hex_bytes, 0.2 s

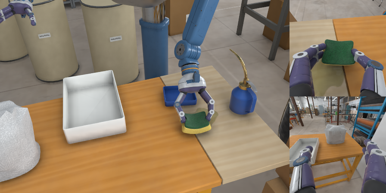R -531 412 1003, 5 18 -98, -99 -9 -6, 126, tips 0 -75 146, 12 74 147, -12 74 147. L 138 626 657, 5 62 -78, -100 0 -7, 65, tips 0 43 146, 12 -37 147, -12 -42 147. Camera 1537, -3 63 78, 100 5 0

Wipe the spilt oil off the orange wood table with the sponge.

80080080080080080000080080080080080080080080080079180785480080080099A80081A8028008008008007E5802
